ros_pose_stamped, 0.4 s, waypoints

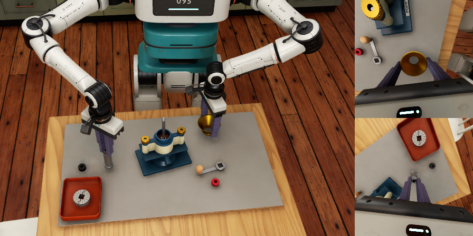R 489 -261 125, 0 0 -100, -55 -83 0, 17. L 342 100 75, 0 0 -100, -95 -31 0, 84. Base. Camera 1342 -95 1254, -66 5 -75, 4 100 3
right_pose: {position: {x: 0.4889, y: -0.2610, z: 0.1250}, orientation: {x: 0.958, y: -0.288, z: 0.001, w: 0.001}}
right_gripper: {position: 0.0169}
left_pose: {position: {x: 0.3424, y: 0.1003, z: 0.0746}, orientation: {x: -0.808, y: 0.589, z: 0.001, w: 0.001}}
left_gripper: {position: 0.0845}
base: {forward: 0.0000, left: 0.0000, turn_left: 0.000}

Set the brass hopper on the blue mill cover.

right_pose: {position: {x: 0.4889, y: -0.2613, z: 0.1346}, orientation: {x: 0.958, y: -0.288, z: 0.002, w: 0.001}}
right_gripper: {position: 0.0000}
left_pose: {position: {x: 0.3886, y: 0.0260, z: 0.2082}, orientation: {x: -0.808, y: 0.589, z: 0.002, w: 0.001}}
left_gripper: {position: 0.0748}
